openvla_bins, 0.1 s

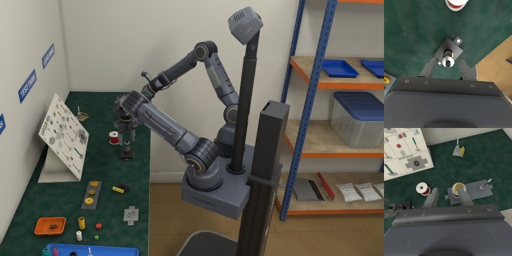R -319 -152 2143, -78 51 36, 8 -49 87, 50. L -336 65 1979, -6 86 51, 78 -28 56, 60. Base. Camera 1159, 5 -86 -50

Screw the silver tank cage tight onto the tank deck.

128 128 128 128 128 128 115 129 116 121 130 124 126 139 128 128 128
